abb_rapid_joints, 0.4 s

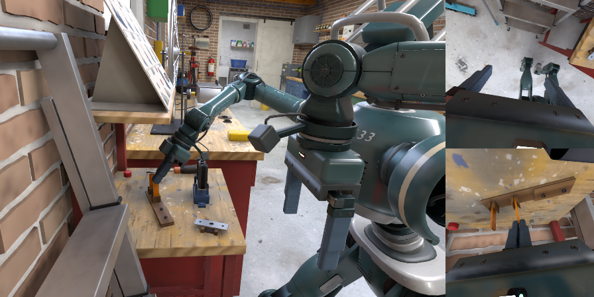R joints 115 49 -123 106 -103 45 46, 560 -204 83, 54 18 -82, -31 95 0, 3. L joints -11 126 35 123 -50 86 -133, 320 266 227, 0 0 -100, 0 -100 0, 110. Torso joints 302. Base. Camera 491 575 444, -15 -94 -32, -99 13 6
T_ROB_R: MoveAbsJ [115.3,48.9,-123.5,106.4,-103.5,45.0,46.5], vmax, fine, tool0;
T_ROB_R: g_MoveTo 2.6;
T_ROB_L: MoveAbsJ [-11.0,125.9,35.0,123.1,-49.7,86.3,-133.5], vmax, fine, tool0;
T_ROB_L: g_MoveTo 110.0;
Set_torso [301.7];
Set_base [0.0,0.0,0.0];

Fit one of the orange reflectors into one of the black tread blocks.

T_ROB_R: MoveAbsJ [117.7,50.6,-122.0,108.2,-102.6,46.9,47.1], vmax, fine, tool0;
T_ROB_R: g_MoveTo 0.0;
Set_base [-0.1,-0.1,0.0];
